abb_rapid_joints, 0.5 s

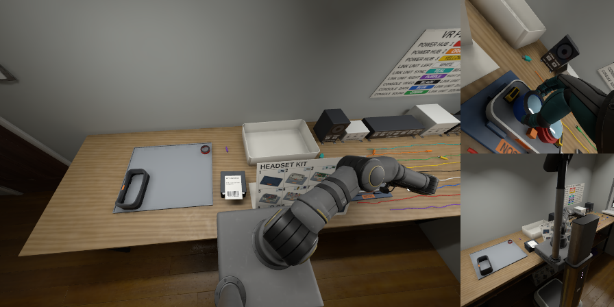R joints 54 75 -47 58 89 75 -112, 285 -503 855, 0 -1 -100, 100 2 0, 47, tips 12 9 104, 17 68 105, 3 69 105. Torso joints 581. Base. Head -5 55. Camera 11 152 1543, 57 -5 -82, -9 -100 0
MoveAbsJ [54.3,74.6,-47.5,57.7,89.4,75.5,-111.5], vmax, fine, tool0;
g_MoveTo 46.8;
Set_thumb [12.5,9.1,104.4];
Set_index [17.3,68.3,105.2];
Set_middle [3.2,68.8,105.2];
Set_torso [581.3];
Set_base [0.0,0.0,0.0];
Set_head [-5.1,55.0];

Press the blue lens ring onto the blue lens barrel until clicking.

MoveAbsJ [54.3,74.6,-47.6,57.4,89.0,75.8,-111.0], vmax, fine, tool0;
g_MoveTo 51.2;
Set_thumb [12.4,6.5,104.5];
Set_index [17.6,71.1,105.4];
Set_middle [3.1,71.3,105.3];
Set_base [0.2,0.2,0.0];
